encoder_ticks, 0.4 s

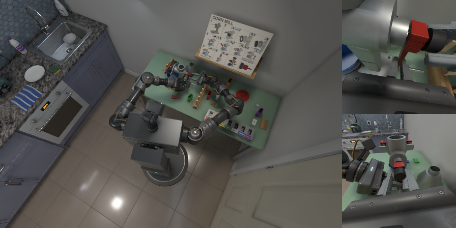R joints 84 48 -103 87 -4 28 -114, 660 -173 167, 34 89 -30, 94 -30 18, 35. L joints 92 -12 -115 73 -42 -42 -28, 670 -139 90, 79 -25 -56, -30 -95 0, 9. Torso joints 743. Base. Camera -253 -219 1489, 37 11 -92, 19 -98 -5
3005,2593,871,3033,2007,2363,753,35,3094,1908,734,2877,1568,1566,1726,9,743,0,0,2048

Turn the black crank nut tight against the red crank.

3002,2581,873,3004,2005,2383,753,34,3094,1911,735,2881,1569,1564,1727,6,743,0,0,2048
